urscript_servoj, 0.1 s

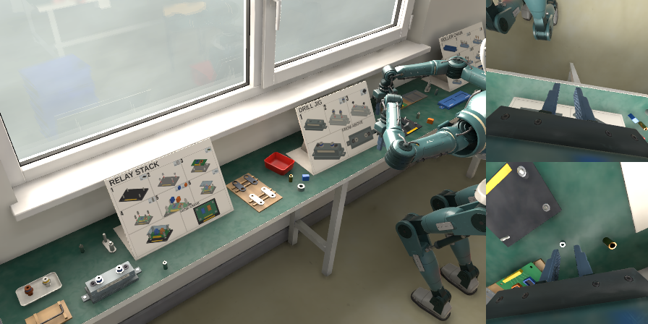R joints 94 4 -102 58 -80 82 -109, 555 -4 55, 0 0 -100, 31 95 0, 28. L joints 123 84 -111 134 101 -96 46, 301 320 131, 0 0 -100, 6 100 0, 28. Torso joints 267. Base. Camera -556 1715 1229, 63 -48 -61, -61 -79 0
servoj([1.6451, 0.0701, -1.7853, 1.0165, -1.3976, 1.4288, -1.8964]) # right
rq_move(191) # right
servoj([2.1490, 1.4678, -1.9421, 2.3436, 1.7550, -1.6833, 0.8098]) # left
rq_move(191) # left
set_torso([0.267])
set_base([0.000, 0.000, 0.0000])

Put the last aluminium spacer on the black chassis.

servoj([1.6459, 0.0979, -1.7835, 1.0300, -1.4009, 1.4214, -1.9098]) # right
servoj([2.1487, 1.4673, -1.9421, 2.3435, 1.7549, -1.6835, 0.8106]) # left
